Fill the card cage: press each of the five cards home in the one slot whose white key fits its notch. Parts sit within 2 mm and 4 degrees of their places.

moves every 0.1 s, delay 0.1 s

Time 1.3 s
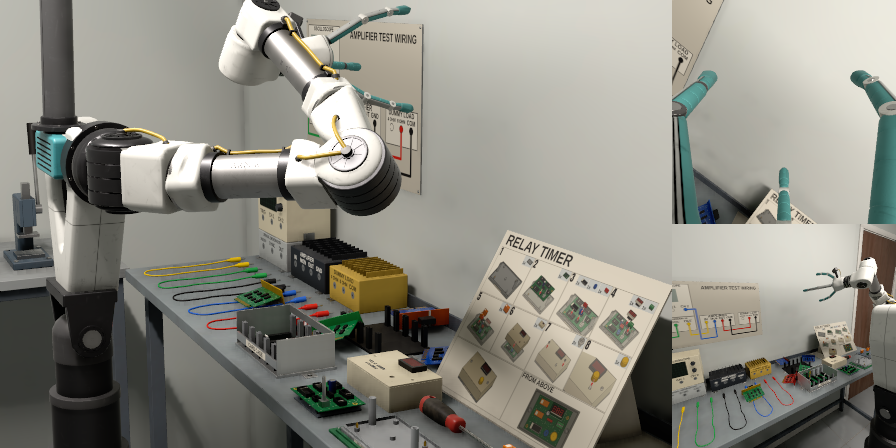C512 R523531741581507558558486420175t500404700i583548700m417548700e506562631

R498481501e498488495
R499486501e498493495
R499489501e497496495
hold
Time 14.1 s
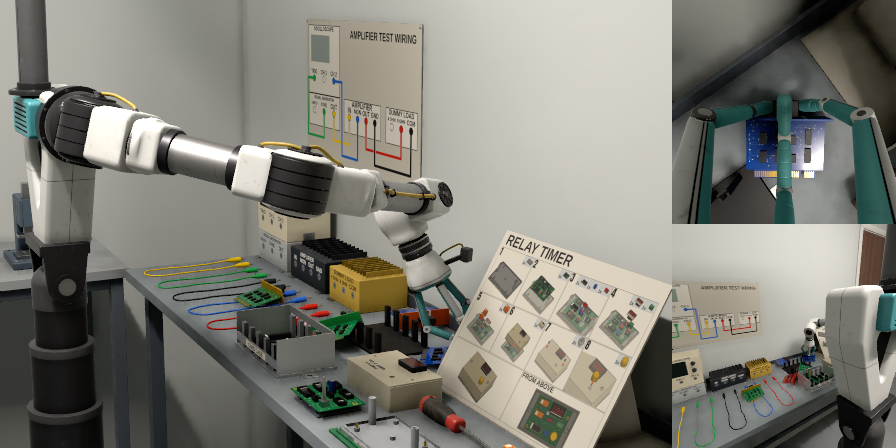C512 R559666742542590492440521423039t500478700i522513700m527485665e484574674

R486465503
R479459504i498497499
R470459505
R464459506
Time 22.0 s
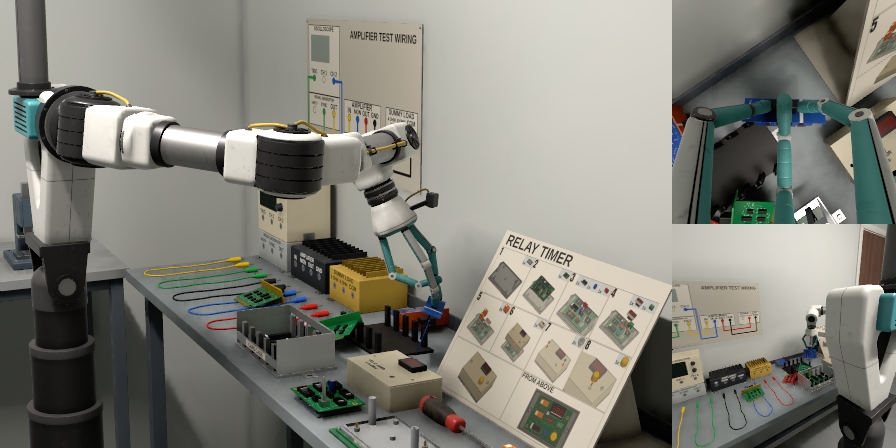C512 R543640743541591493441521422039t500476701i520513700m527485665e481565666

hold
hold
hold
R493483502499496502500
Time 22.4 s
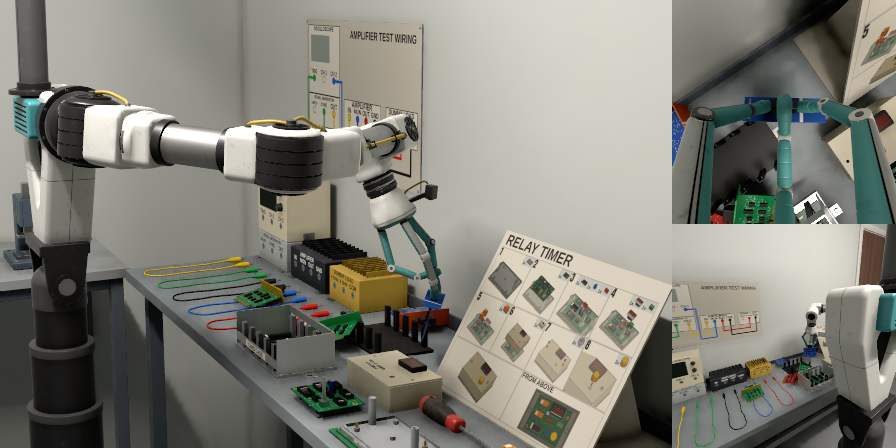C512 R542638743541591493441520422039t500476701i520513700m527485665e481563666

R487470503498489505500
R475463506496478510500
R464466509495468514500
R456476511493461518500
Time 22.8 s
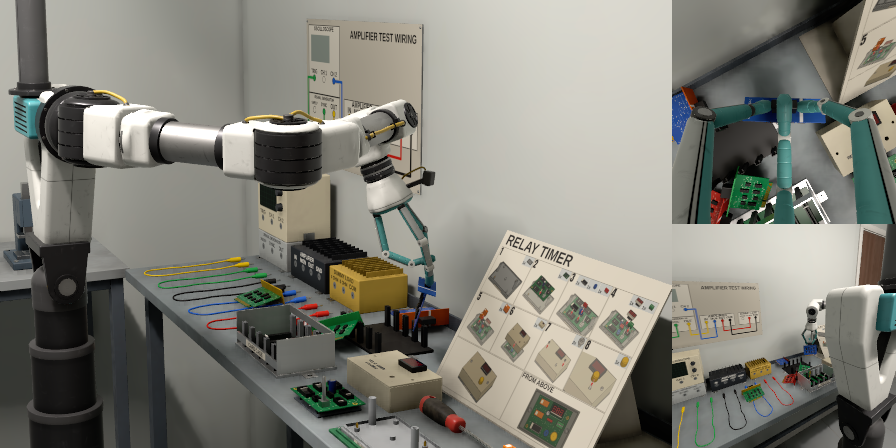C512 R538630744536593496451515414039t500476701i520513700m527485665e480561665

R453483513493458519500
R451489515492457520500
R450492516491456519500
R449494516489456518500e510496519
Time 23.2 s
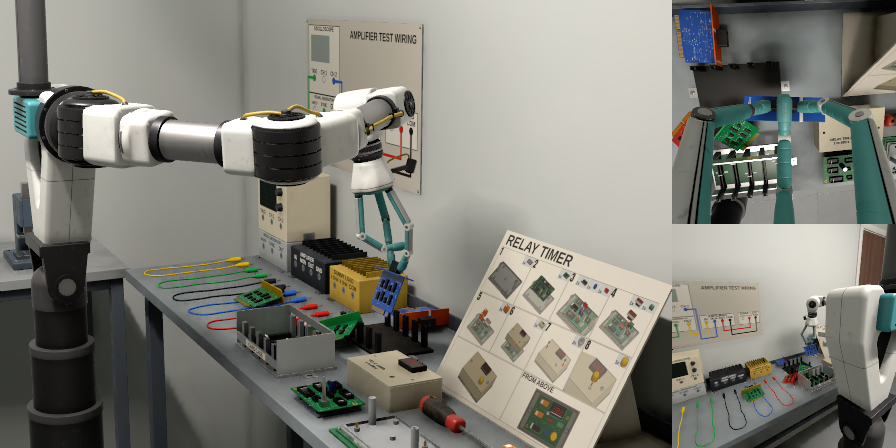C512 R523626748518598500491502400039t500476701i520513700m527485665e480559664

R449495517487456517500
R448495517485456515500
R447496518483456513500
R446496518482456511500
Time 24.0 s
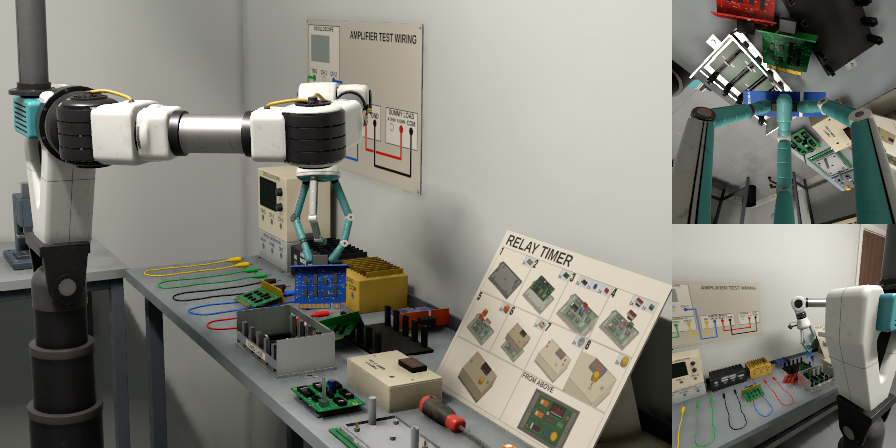C512 R490624758502596472576481439039t500476701i520513700m527485665e490557687

R445497517479457503500
R450497515481461502500
R458498512483467502500e491427564
R471498507489478501500e482403550
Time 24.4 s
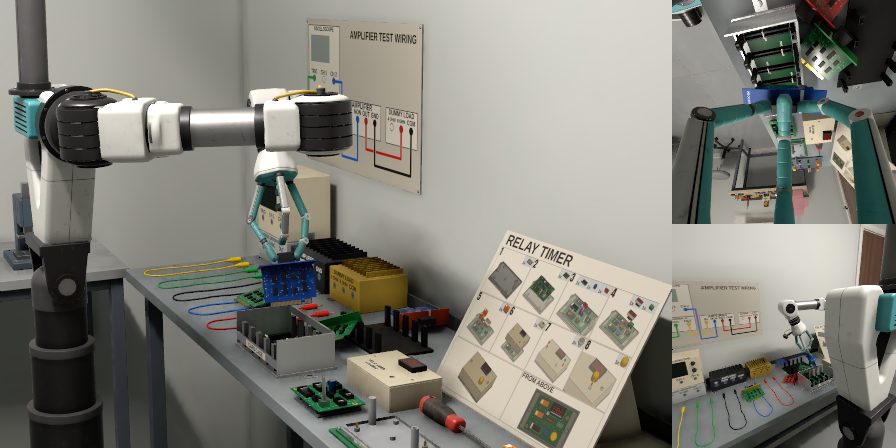C512 R475623762515588455595475483039t500476701i520513700m527485665e493555709

hold
hold
R498499498499500501500
hold
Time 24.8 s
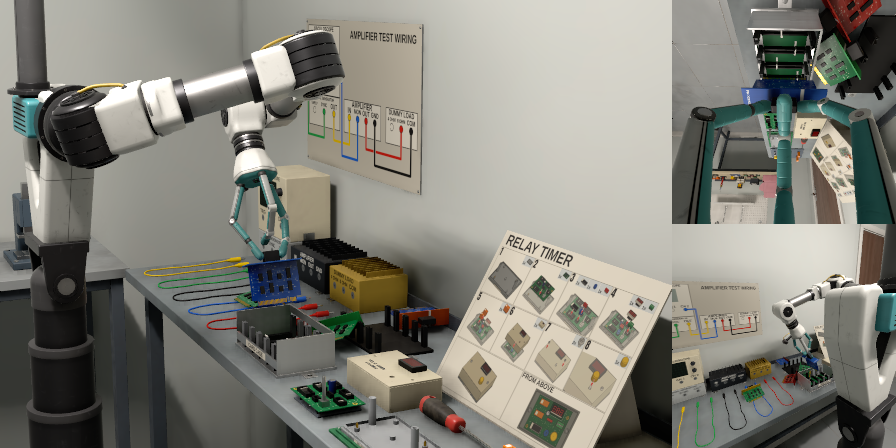C512 R470622763522585451597474499039t500476701i520513700m527485665e488532722

hold
hold
R498499501
hold
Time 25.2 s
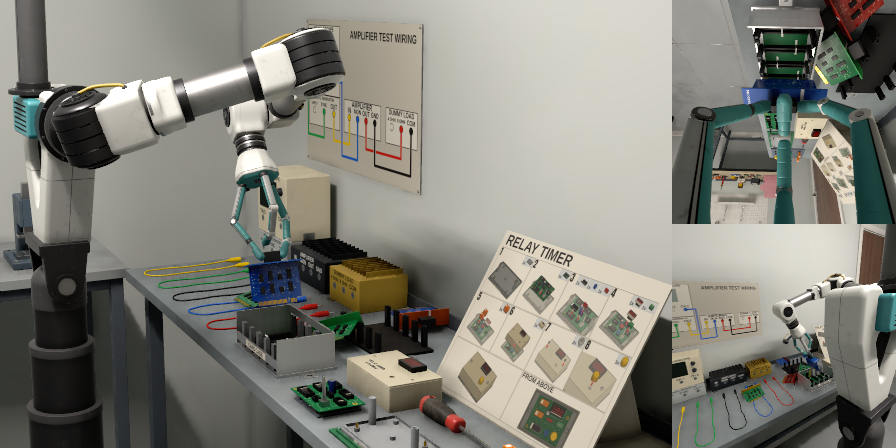C512 R470623762521585451597475499039t500476701i520513700m527485665e488531722

hold
R498500501
hold
hold
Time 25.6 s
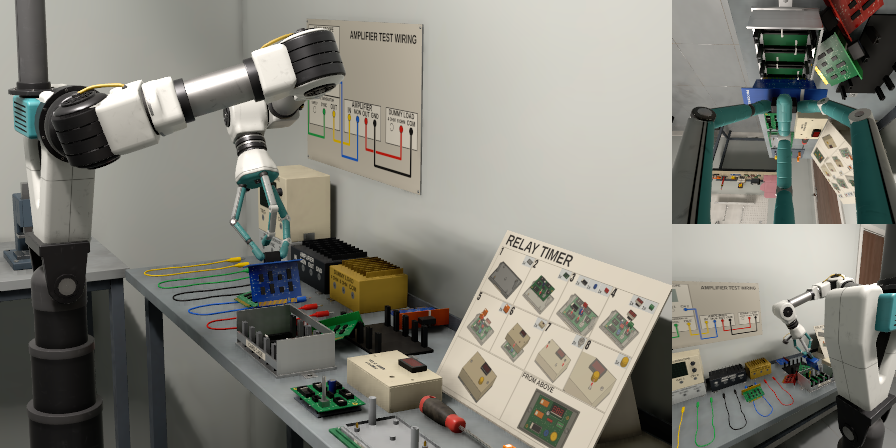C512 R470623763521585451597475499039t500476701i520513700m527485665e488531722

R499499498505500502500
R500499495510500504500
R501500492514500506500
R502500490515500507500
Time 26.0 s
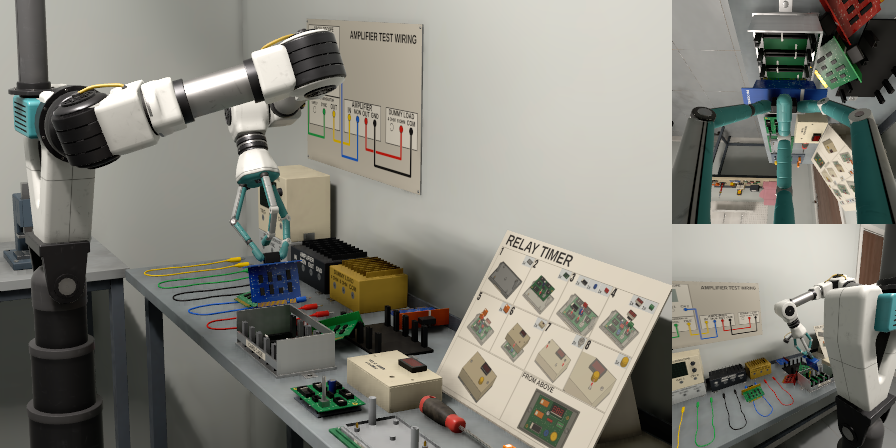C512 R470623762519588456597478498039t500476701i520513700m527485665e488531719

R502501492514500507500
R502500493512500505500
R500500496508500504500
R499499498
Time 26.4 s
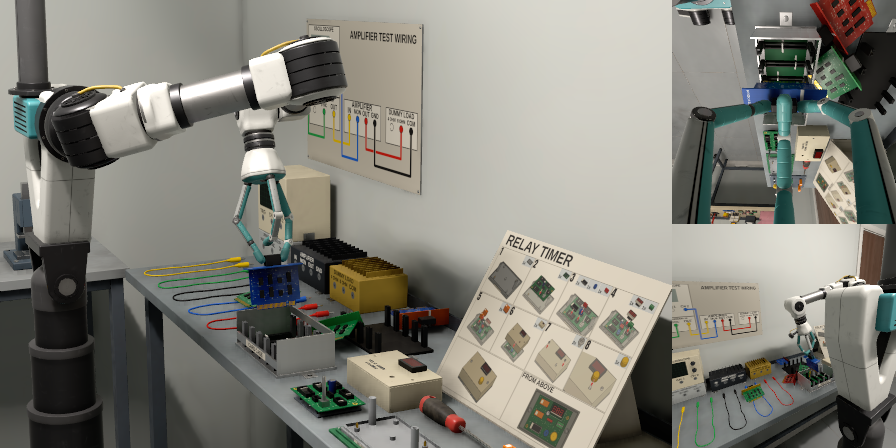C512 R471624760513594469599485495039t500476701i520513700m527485665e489533703

hold
hold
hold
hold
hold
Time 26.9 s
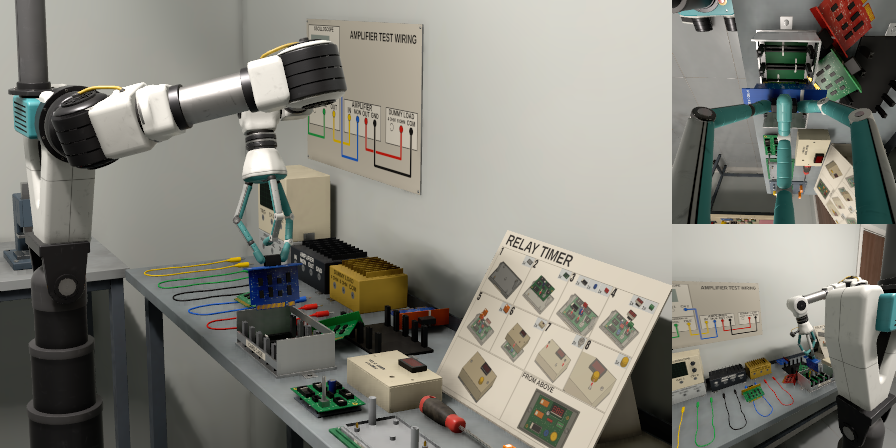C512 R471624760511595472599486495039t500476701i520513700m527485665e489534699

hold
R499499500
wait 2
R499504499500500499500
R499509499
R499516499
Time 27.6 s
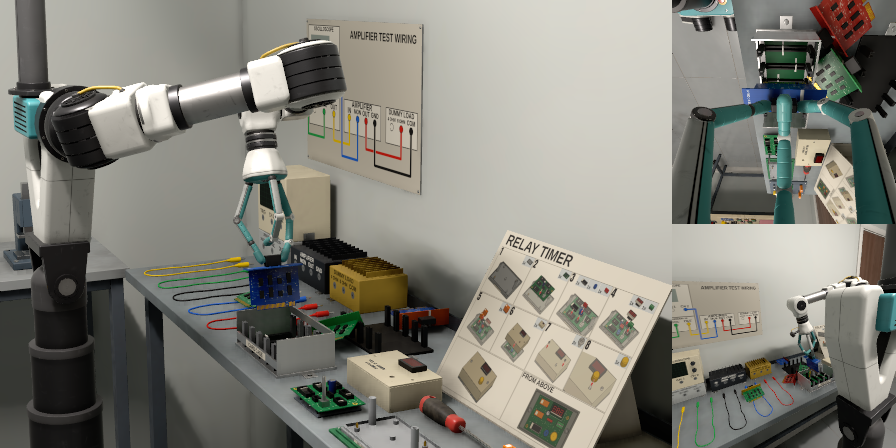C512 R471625760512595472599486494039t500476701i520513700m527485665e489534699

R499519500
R499520500
R499518501e502508500
R499516501e502507499
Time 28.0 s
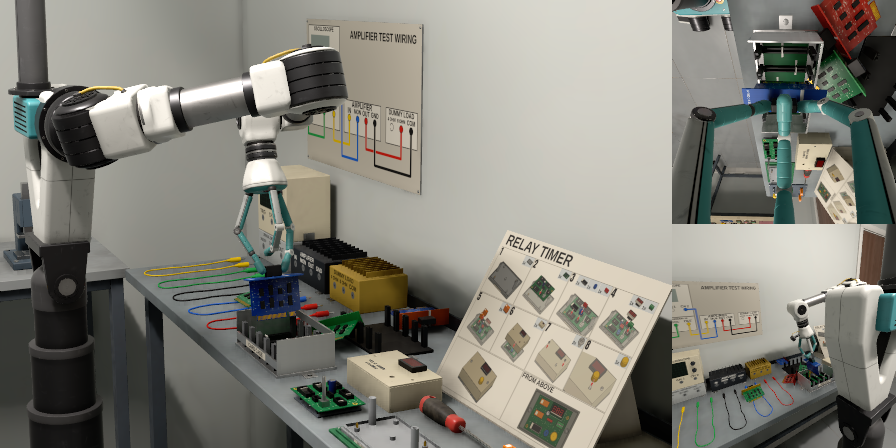C512 R471630760512595471599486494039t500476701i520513700m527485665e490537700

R499515499e501506499
R501514494
R504513489
R504509489
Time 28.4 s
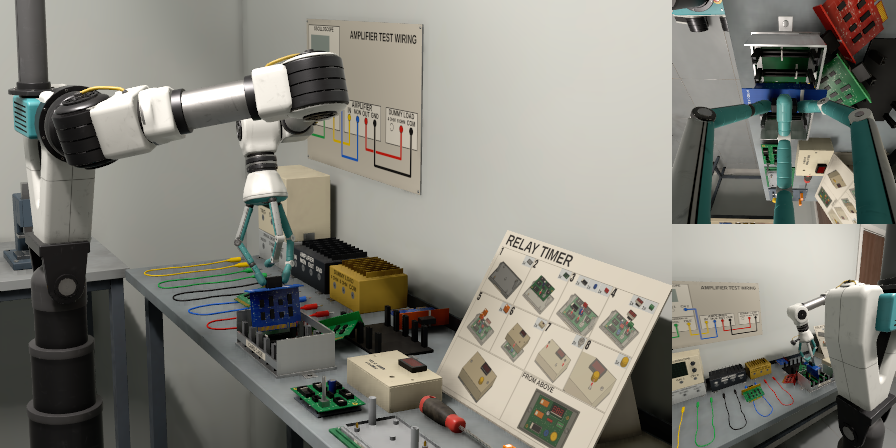C512 R471635759512595471599486495039t500476701i520513700m527485665e490539701

hold
hold
hold
hold
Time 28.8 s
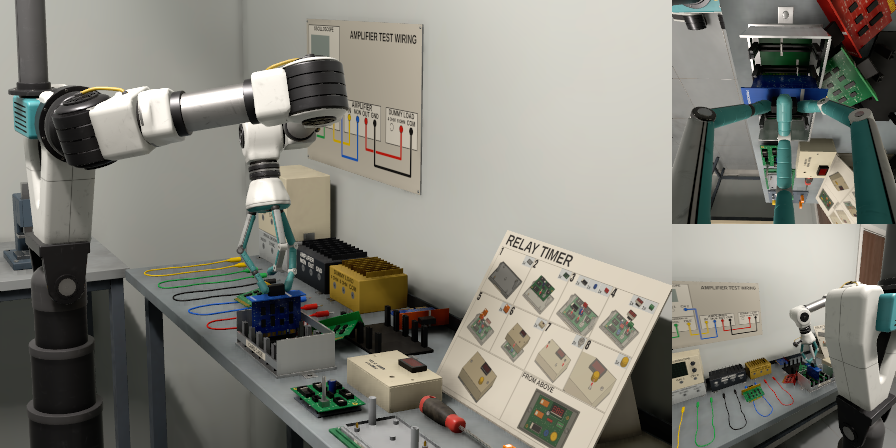C512 R472638756512595472599486494039t500476701i520513700m527485665e490540697

R499508501
R499517501
R499523501
R499523501
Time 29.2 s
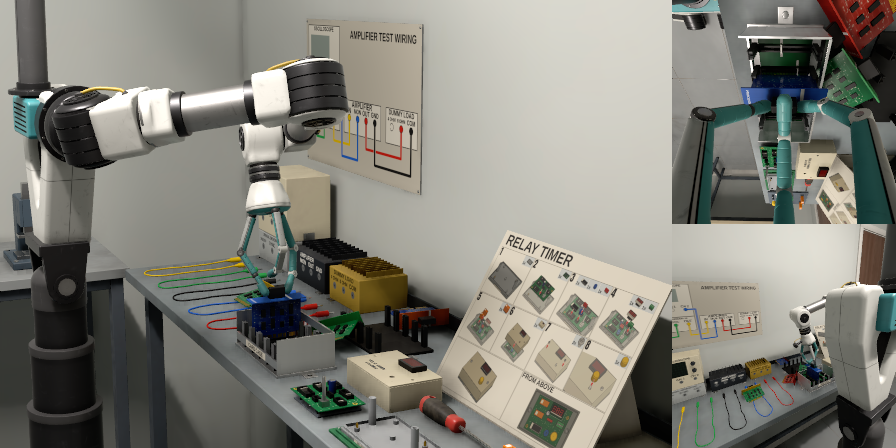C512 R473640756512595472599486495039t500476701i520513700m527485665e490542698

R498520500
R498518500
R500517500
Ri499496500
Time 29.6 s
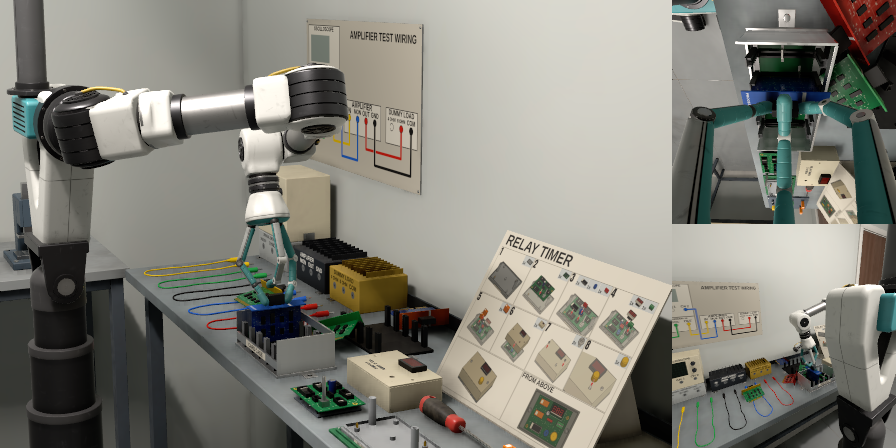C512 R472644756512595472599486495038t500479699i519515699m527485665e491544699

R502508500
R503501500
R503496500500501499500
R501492500t500500501
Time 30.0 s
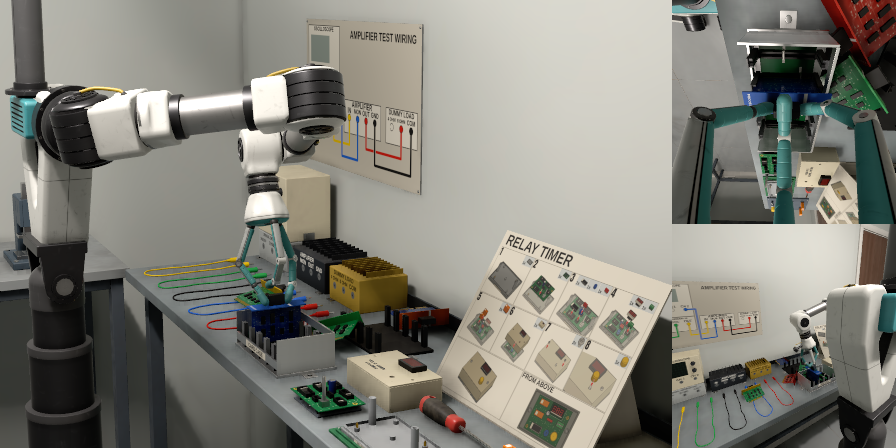C512 R472644756512595472599486495038t500479699i519516699m527485665e491545699

Rt500502500i498497500
hold
hold
R499496501
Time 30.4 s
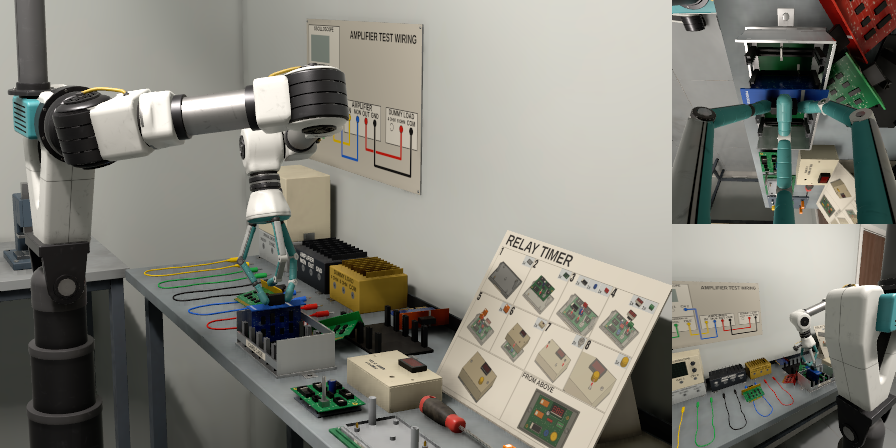C512 R472643756512595472599486494039t500476701i520513700m527485665e491544698

hold
hold
Rt500497500i503502500
Rt500498499
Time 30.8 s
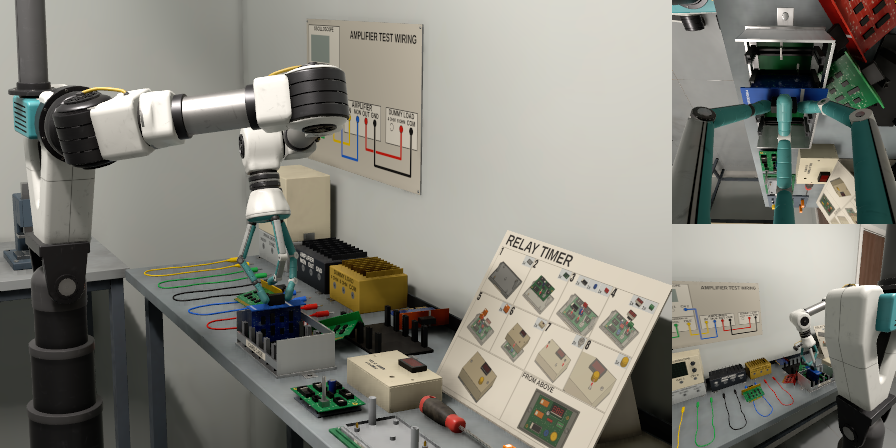C512 R472643756512595472599486494039t500476701i520513700m527485665e491544698

Rt500498499
Rt500497500i503502500
Rt500496500i503502500
Rt500496500i503501500
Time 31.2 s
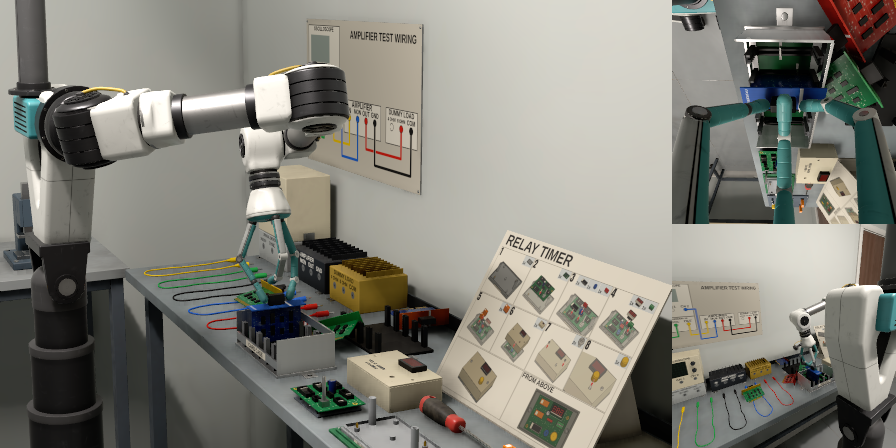C512 R473642756512595472599486494045t500472700i524516700m527485665e491543698

Rt500497500
Ri501499500
Rt500500499
Ri501499499
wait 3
R502488502502507498500
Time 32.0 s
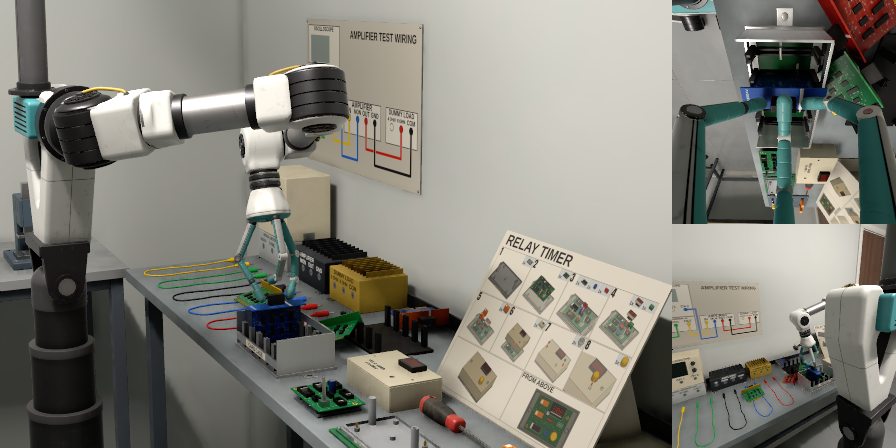C512 R473643756512595472599486494049t500469699i527515699m527485665e491543698

R507479503505514495500e496489485
R514476506509525491500e494485482
R519481507512532488500e494490481
R522488508513538487500e495494482
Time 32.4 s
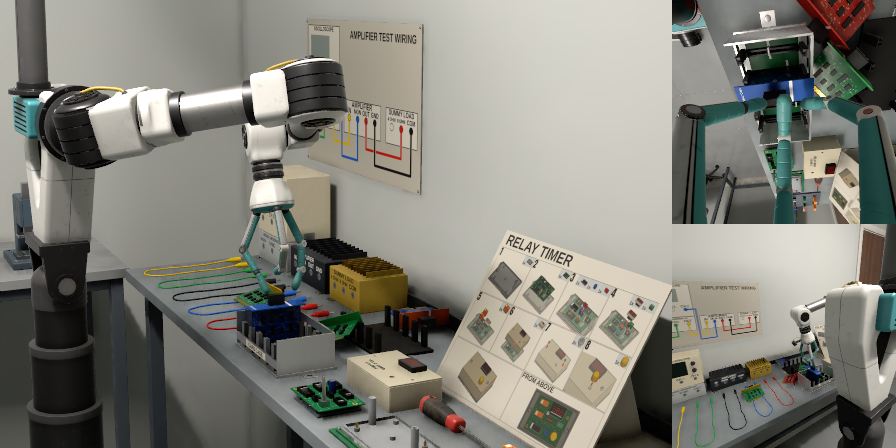C512 R475638758513596475596481478049t500469699i527515699m527485665e490541696

R522494508513538487500
R517497506510529490500
R509498504
hold
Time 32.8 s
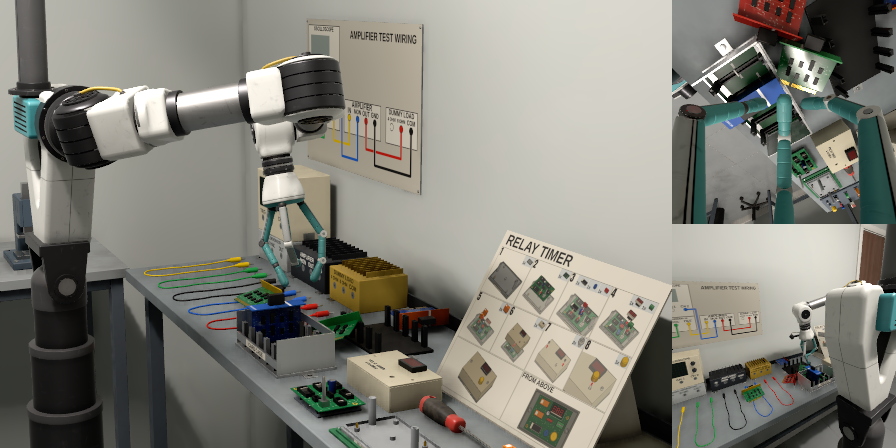C512 R482636760518597482578475443049t500469699i527515699m527485665e489539691

hold
hold
R498499501
R499499501501502499500t500502500i498499500m467519529
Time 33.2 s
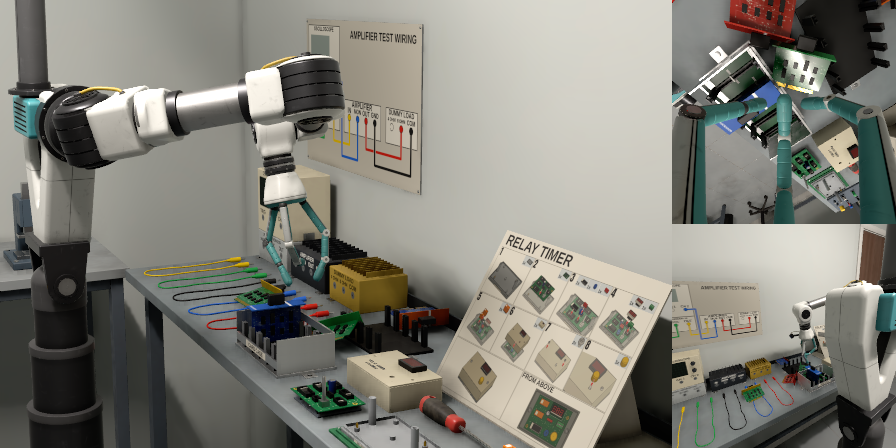C512 R483636760518597483575475439049t500469699i527515699m527485665e488539691

R506499504505512496500t500508500i493496500m456525534
R513499506510524493500t500502500i499500500m464520524
R520499508513534491500t500504499i494497498m491505505
R523499509516539490500t500502500i498499500m496502501
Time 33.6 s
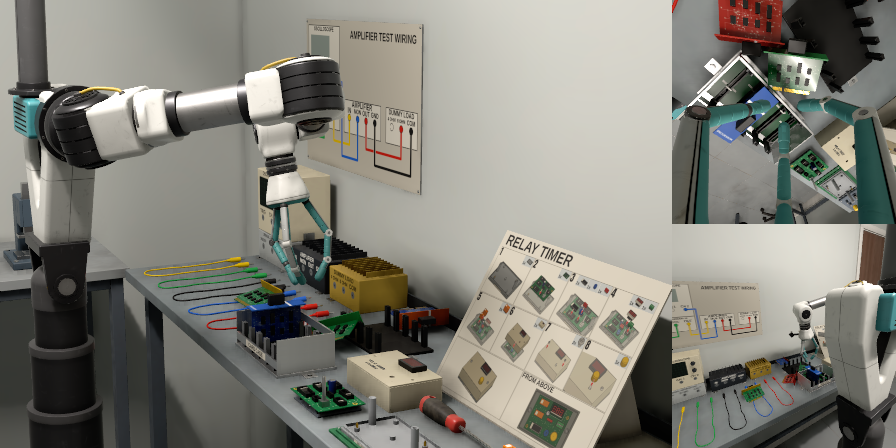C512 R486636762520597485565476428034t500473699i523514699m485509699e488540690

R524499509517541490500t500504501i497498501m497502501
R524499509518542490500t500503501i498499501e497505486
R523500509518542491500t500501500i500500501m499500500
R524502510519541492500t500507498i492495498m508495498
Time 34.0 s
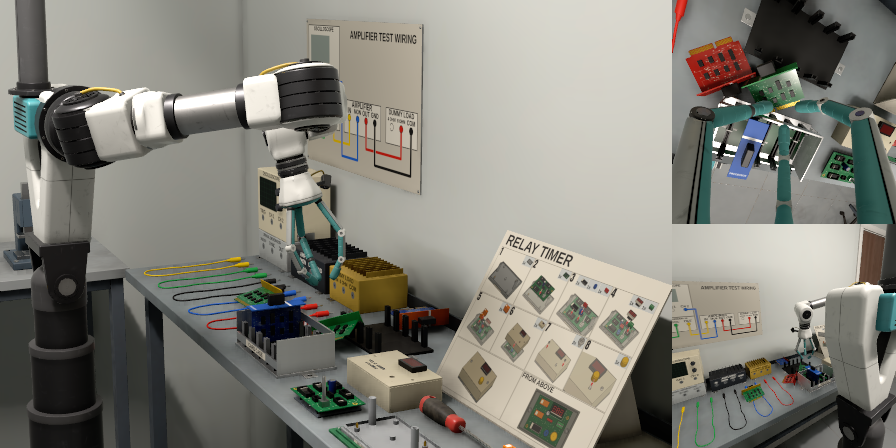C512 R494636765526596493526486404030t500478700i519511699m483510699e488542686

R523508510519541492500t500502500i498499500m500500501
R522516510519539493500t500504499i495497498m504498499
R517526507515531494500t500498501i502501501m496503501
R512531505511521496500
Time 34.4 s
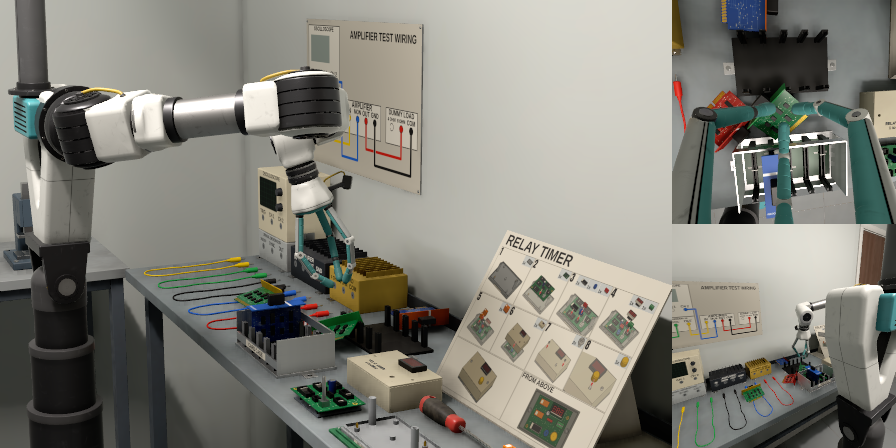C512 R502639768531595499483505402020t500482699i515509698m487508699e488545684

R506525503506512497500e502514502
R502515502e501507502
hold
hold
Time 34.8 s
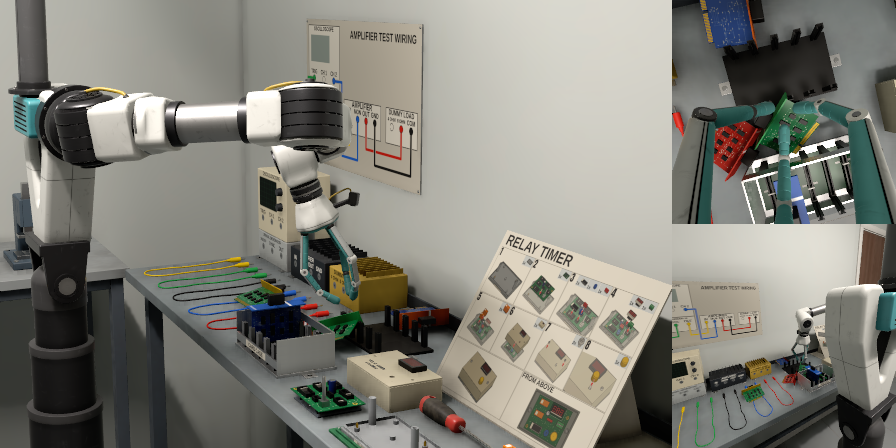C512 R504646769534594501469513406026t500480700i517510699m483510699e488549685

hold
hold
R502509501
R505518501500499501500
R507525500
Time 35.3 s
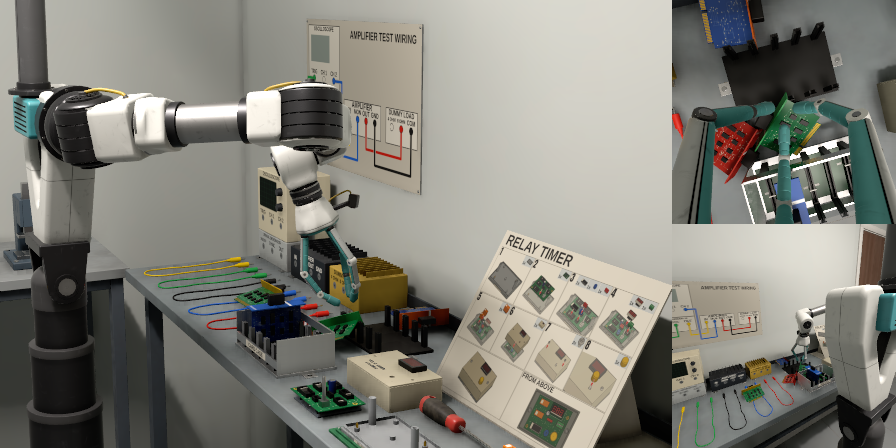C512 R505648769535594501469513406026t500480700i517510699m483510699e488549685

R507524500
R504516501
R502508501
hold
